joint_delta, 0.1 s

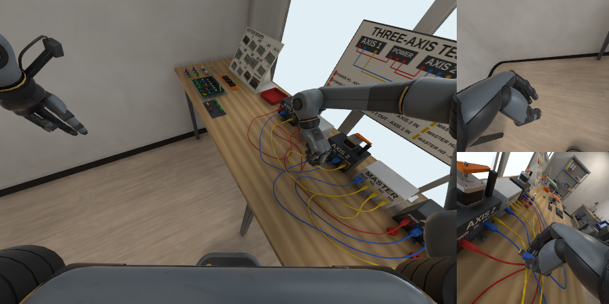R joints 92 63 -115 77 -67 101 0, 479 -322 77, -5 -6 -100, -92 -38 7, 10, tips 17 32 124, 25 59 124, 6 58 124, -14 43 56. L joints 110 121 -95 118 -94 92 -97, 422 400 282, -1 -25 -97, -41 -88 23, 19, tips 17 -29 123, 25 -65 124, 6 -65 124, -13 -40 67. Torso joints 648. Base. Camera 126 0 557, 62 1 -78, 1 -100 0

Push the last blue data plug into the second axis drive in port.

R492502499493502495501490t503529489i499487495m500486493r500501500 L500500500500500500500499t500500500i500500500m500499501r500500499 B500500500
